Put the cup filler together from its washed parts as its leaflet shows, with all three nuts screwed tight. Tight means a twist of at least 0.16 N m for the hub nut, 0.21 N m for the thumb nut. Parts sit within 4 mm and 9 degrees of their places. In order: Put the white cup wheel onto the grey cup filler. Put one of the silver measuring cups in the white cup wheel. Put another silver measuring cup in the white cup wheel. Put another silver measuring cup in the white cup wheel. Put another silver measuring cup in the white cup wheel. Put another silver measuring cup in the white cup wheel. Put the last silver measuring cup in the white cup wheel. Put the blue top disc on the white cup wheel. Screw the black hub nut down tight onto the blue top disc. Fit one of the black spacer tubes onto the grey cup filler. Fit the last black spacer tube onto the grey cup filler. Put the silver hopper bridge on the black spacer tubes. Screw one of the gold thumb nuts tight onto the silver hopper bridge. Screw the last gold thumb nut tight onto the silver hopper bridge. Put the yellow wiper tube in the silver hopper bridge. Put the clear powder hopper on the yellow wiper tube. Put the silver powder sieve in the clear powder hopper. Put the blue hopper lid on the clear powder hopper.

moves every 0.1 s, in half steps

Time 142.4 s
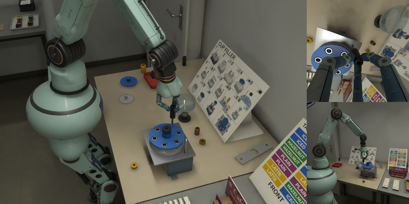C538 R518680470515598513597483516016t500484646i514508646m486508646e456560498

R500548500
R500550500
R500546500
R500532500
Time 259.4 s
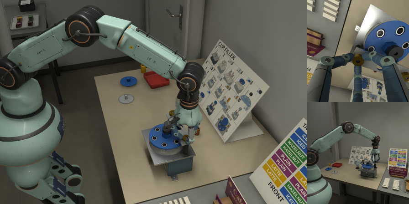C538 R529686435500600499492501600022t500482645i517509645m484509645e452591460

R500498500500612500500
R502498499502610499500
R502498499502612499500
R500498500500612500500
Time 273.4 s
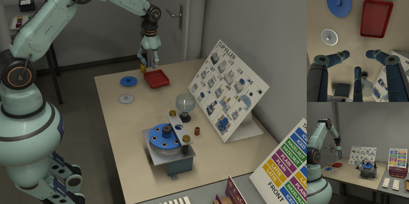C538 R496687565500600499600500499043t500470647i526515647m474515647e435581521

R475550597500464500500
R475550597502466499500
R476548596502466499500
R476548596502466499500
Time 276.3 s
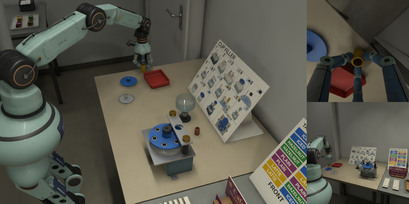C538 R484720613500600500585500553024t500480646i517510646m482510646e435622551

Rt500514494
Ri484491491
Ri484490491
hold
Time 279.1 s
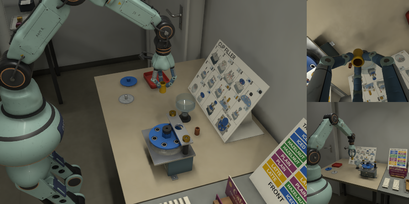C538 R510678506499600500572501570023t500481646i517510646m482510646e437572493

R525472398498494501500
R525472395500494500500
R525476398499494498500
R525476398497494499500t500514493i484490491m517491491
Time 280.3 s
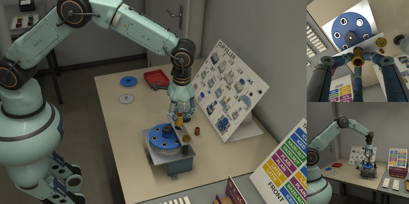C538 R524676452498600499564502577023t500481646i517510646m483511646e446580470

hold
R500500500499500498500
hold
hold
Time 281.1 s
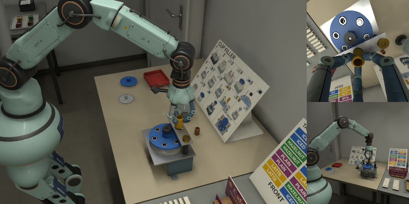C538 R524678453499600499564501577023t500481646i517510646m483511646e446581470

R499508498
R500508500
R500506500m516489491
R500502500
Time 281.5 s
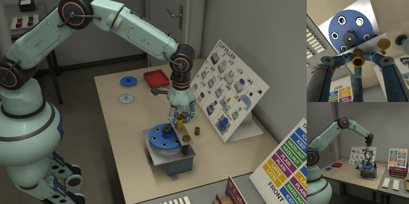C538 R524680453499600500564501577023t500481646i517510646m483510646e446581470

hold
hold
R500510500
R500520500
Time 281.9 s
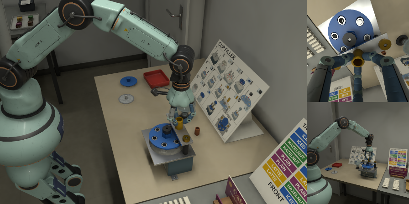C538 R523681453499600500564501577023t500481646i517510646m482510646e446581470

R502524499
R500524500
R500518500
R500510500
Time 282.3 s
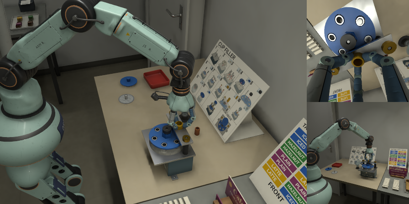C538 R524686453499600500564501577023t500481646i517510646m482510646e448583469

R500504500
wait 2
Rt500510495i488492494m512492494
Rt500504498i496497498m504497498
Rt500499500i501501500m499501500
Rt500497500i503502500m497502500
Rt500495500i504503500m496502500
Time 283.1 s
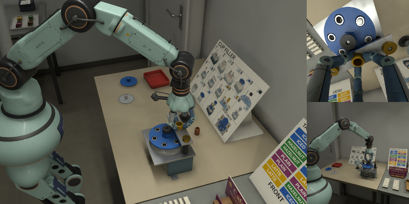C538 R524686453499600500564501577028t500479646i519511646m481511646e448584469

Rt500494500i505503500m495503500
Rt500496500
hold
hold
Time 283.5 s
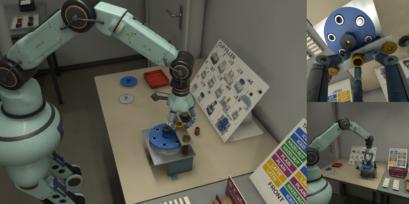C538 R524686453499600500564501577038t500473646i523513646m476514646e448584469

hold
R501492502
R502484506
R502478513m501500500
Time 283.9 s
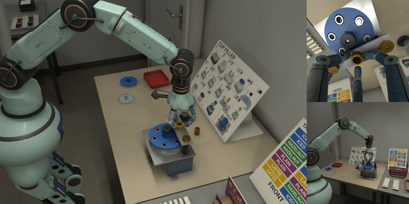C538 R524684453499600500564501577039t500473646i524514646m476514646e448583470

R504476519
R506474530
R507474539
R509474545500502500500
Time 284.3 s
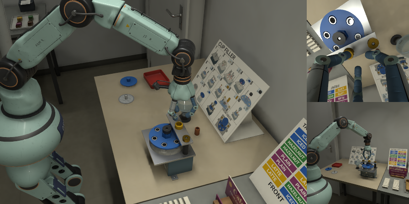C538 R525678460499600499564501577038t500473646i524514646m477514646e446581473

R511474551t500493500i506503500m494503500
R511476555t500481500i516509500m484509500
R511480558500502500500t500470500i525515500m474515500
R511488558t500473500i524514500m476514500
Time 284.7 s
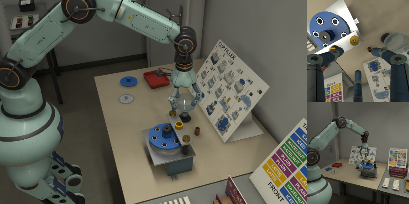C538 R528673473500600499565501576081t500450647i541524647m459524647e446580478

R512494560
R513504561503502501500
R512510560
R511518558
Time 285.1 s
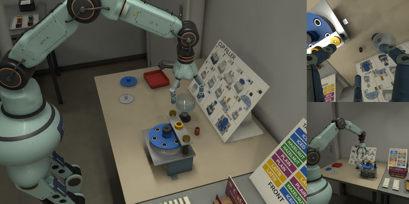C538 R530674486499600500566501575105t500439646i552530647m448530646e448582484

R512524557500502500500m499500500
R512532553
R510536549
R508536548502502499500
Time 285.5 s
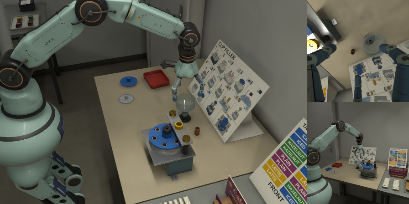C538 R532681497499600500567501574106t500439646i552530647m447530646e451587489

R509536545
R508536543
R509532538
R507528532
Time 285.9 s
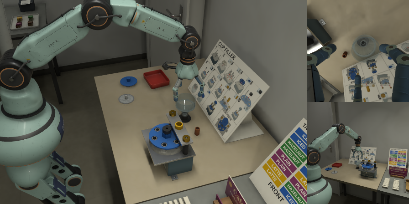C538 R534688505499600500568501574106t500439646i552530647m447530646e454593493

R504526527501502497500
R503524522
R502522518
R503520512
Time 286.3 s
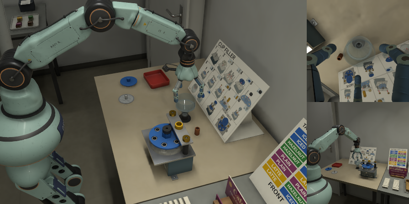C538 R535694511500600500568500573106t500439646i552530647m447530646e456596496

R502516506
hold
R500502500
hold
hold
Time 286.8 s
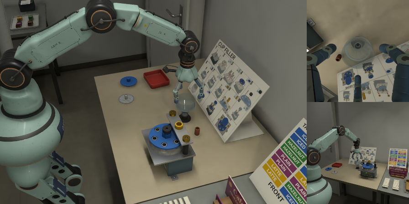C538 R535695511500600500568500573106t500439646i552530647m447530646e456597497

R503512501
R503524501
R503532501
R502530499
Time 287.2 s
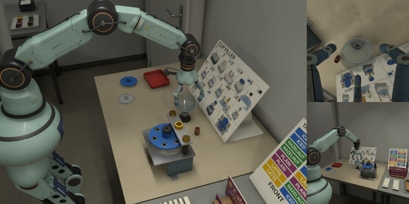C538 R535700511500600500568500573106t500439646i552530647m447530646e458600497

R500526500
R500520500
R500512500
hold
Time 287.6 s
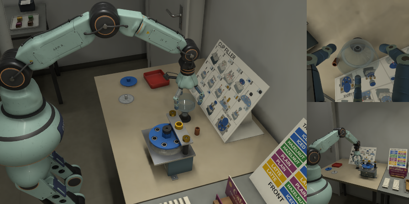C538 R535704511500600500568500573106t500439646i552530647m447530646e459602497

hold
Rt500507500i495497500m506497500
Rt500513500i490494500m511494500
Ri490494500m511494500
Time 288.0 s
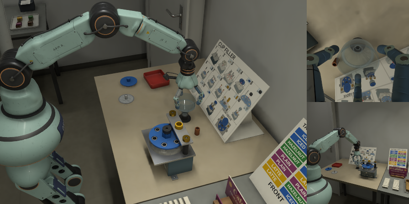C538 R535704511500600500568500573090t500448647i546527647m454527646e459602497

Ri496497500m505497500
Rt500493500m501499500
Rt500502500i488493499m512493499
Rt500513499i477487496m523487496
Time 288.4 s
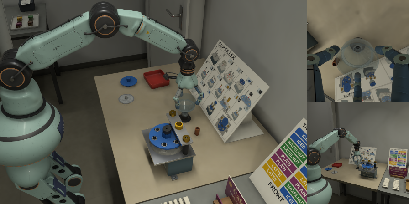C538 R535704511500600500568500573086t500447647i544524646m456524646e459602497

Rt500521497i470483492m530483492
Ri471485492
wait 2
R500484500
R500464500
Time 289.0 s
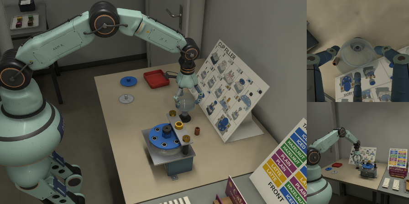C538 R535702511500600500568500573084t500448647i543524646m457524646e458601497

R498442497
R498430489
R496416476499498503500
R493412461
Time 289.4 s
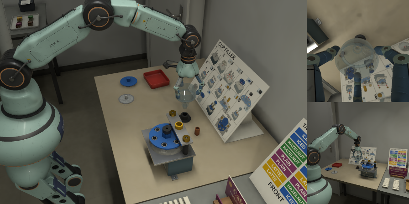C538 R535686508500600500568500574084t500448647i543524646m457524646e455594495

R490416446498498501500
R486426434
R483434426498498501500
R484440421
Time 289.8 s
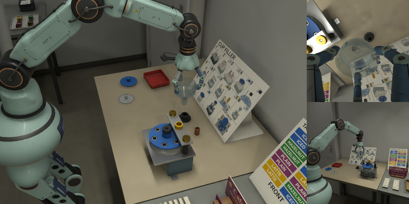C538 R532670493500600499567501575084t500448647i543524646m457524646e449584488

R484446416499498503500
R484450414
R483452412498498501500
R482456410
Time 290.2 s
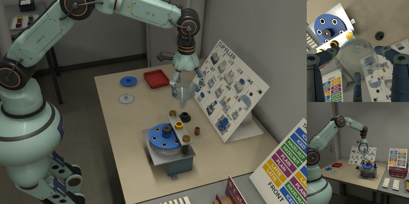C538 R528659474499600499566501575084t500448647i543524646m457524646e444578480

R482464413498498501500
R484474416
R486488430498498501500
R489502442
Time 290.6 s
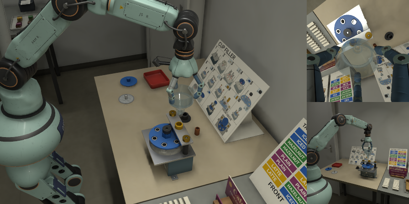C538 R525655457499600499564502576084t500448647i543524646m457524646e442576473

R493516466
R498524482
R498516494
hold
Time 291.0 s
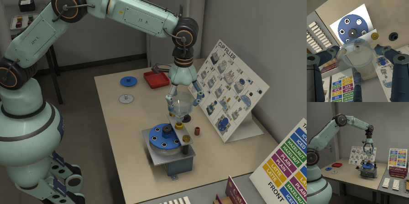C538 R524658453498600498564502576084t500448647i543524646m457524646e442576471

hold
R500500500
hold
R500508500
R500512500
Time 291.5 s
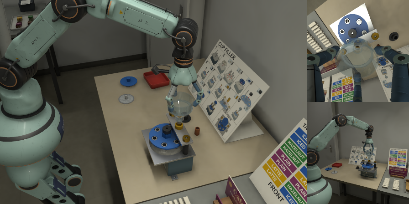C538 R524659453498600498564502576084t500448647i543524646m457524646e442576471

R500512500
R500508500i472485493m529485493
R498508501
R498508501
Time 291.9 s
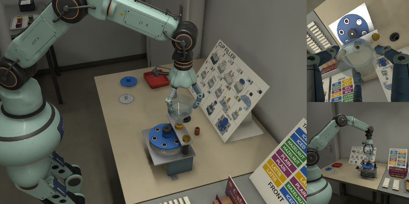C538 R524662453498600498564502576084t500448647i543524646m457524646e442577471

R500506500
hold
hold
R500498500
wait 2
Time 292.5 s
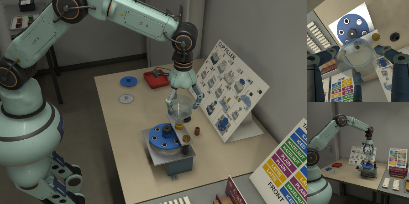C538 R524662453498600498564502576084t500448647i543524646m457524646e443577471

R500508500
R500516500
R500518500
R500514500
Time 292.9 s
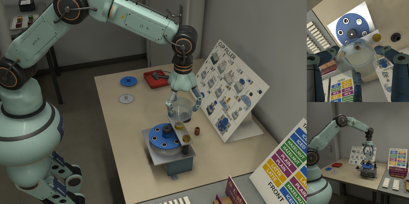C538 R524665453498600498564502576084t500448647i543524646m457524646e443578471

R500508500
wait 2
R500504500t500510499i485492498m515492498
Rt500500501i500500501m500500501
Rt500498500i502501500m498501500
Rt500496500i503502500m497502500
